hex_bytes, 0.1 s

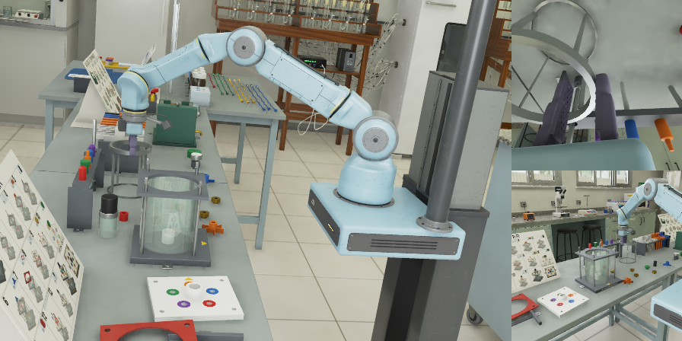R -293 495 1661, 0 100 1, 27 1 -96, 26. Base. Camera 1421, 4 29 96, 99 -12 0

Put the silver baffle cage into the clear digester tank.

800800800800800800FEC800800800
